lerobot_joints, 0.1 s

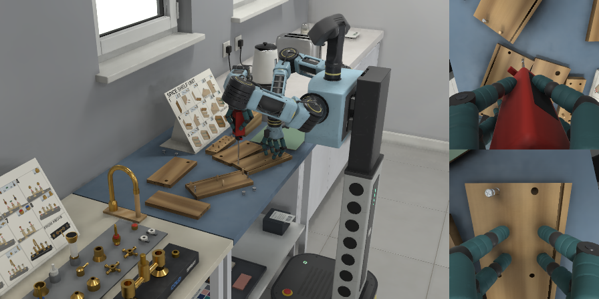R joints 99 19 -114 125 -96 68 131, 289 -23 851, 0 0 -100, -90 43 0, 31, tips 19 -24 131, 19 23 131, -19 23 131, -19 -24 131. L joints 123 44 -110 121 -69 79 72, 387 120 1019, 3 -4 -100, 100 1 3, 15, tips 21 16 128, 19 -15 129, -19 -15 129, -19 20 131. Torso joints 671. Base. Camera -466 1940 1869, 41 -81 -43, -89 -45 0
{"right_j1.pos": 98.7, "right_j2.pos": 19.0, "right_j3.pos": -114.2, "right_j4.pos": 125.4, "right_j5.pos": -96.0, "right_j6.pos": 67.9, "right_j7.pos": 131.1, "right_grip.pos": 28, "right_thumb_x.pos": 18.9, "right_thumb_y.pos": -24.0, "right_thumb_z.pos": 131.2, "right_index_x.pos": 18.6, "right_index_y.pos": 23.1, "right_index_z.pos": 131.1, "right_middle_x.pos": -18.6, "right_middle_y.pos": 23.2, "right_middle_z.pos": 131.2, "right_ring_x.pos": -18.6, "right_ring_y.pos": -23.5, "right_ring_z.pos": 131.4, "left_j1.pos": 123.4, "left_j2.pos": 43.6, "left_j3.pos": -109.9, "left_j4.pos": 120.5, "left_j5.pos": -68.5, "left_j6.pos": 79.4, "left_j7.pos": 71.8, "left_grip.pos": 14, "left_thumb_x.pos": 21.4, "left_thumb_y.pos": 15.9, "left_thumb_z.pos": 128.4, "left_index_x.pos": 18.6, "left_index_y.pos": -15.4, "left_index_z.pos": 128.9, "left_middle_x.pos": -18.6, "left_middle_y.pos": -15.2, "left_middle_z.pos": 129.2, "left_ring_x.pos": -18.6, "left_ring_y.pos": 19.5, "left_ring_z.pos": 130.7, "t1.pos": 671.2, "forward.pos": 0.0, "left.pos": 0.0, "turn_left.pos": 0.0}

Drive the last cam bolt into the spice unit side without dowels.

{"right_j1.pos": 98.4, "right_j2.pos": 18.8, "right_j3.pos": -114.5, "right_j4.pos": 124.9, "right_j5.pos": -96.1, "right_j6.pos": 67.8, "right_j7.pos": 131.0, "right_grip.pos": 30, "right_thumb_x.pos": 19.2, "right_thumb_y.pos": -24.0, "right_thumb_z.pos": 131.8, "right_index_x.pos": 18.6, "right_index_y.pos": 25.4, "right_index_z.pos": 131.7, "right_middle_x.pos": -18.6, "right_middle_y.pos": 24.8, "right_middle_z.pos": 131.2, "right_ring_x.pos": -18.6, "right_ring_y.pos": -22.5, "right_ring_z.pos": 131.4, "left_j1.pos": 122.9, "left_j2.pos": 43.4, "left_j3.pos": -110.3, "left_j4.pos": 120.6, "left_j5.pos": -69.1, "left_j6.pos": 78.9, "left_j7.pos": 71.6, "left_grip.pos": 0, "left_thumb_x.pos": 18.8, "left_thumb_y.pos": -7.8, "left_thumb_z.pos": 116.5, "left_index_x.pos": 18.6, "left_index_y.pos": 22.6, "left_index_z.pos": 102.9, "left_middle_x.pos": -18.6, "left_middle_y.pos": 21.4, "left_middle_z.pos": 104.4, "left_ring_x.pos": -18.6, "left_ring_y.pos": -22.1, "left_ring_z.pos": 104.3, "t1.pos": 670.5, "forward.pos": -0.1, "left.pos": 0.0, "turn_left.pos": 0.0}
